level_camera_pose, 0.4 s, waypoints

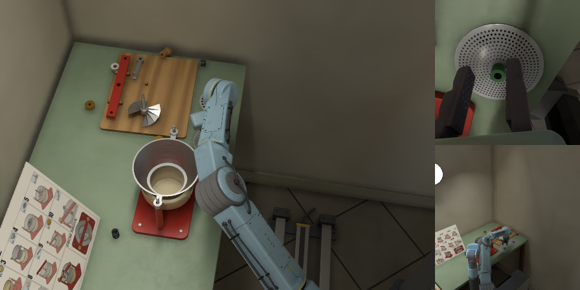R 53 1421 1002, -6 98 16, 93 0 37, 33. Base. Camera 1473, 4 84 55, 100 -4 0
R513855500494598516593500537033 B500500500

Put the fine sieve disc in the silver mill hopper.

R513863495494598516593499537023
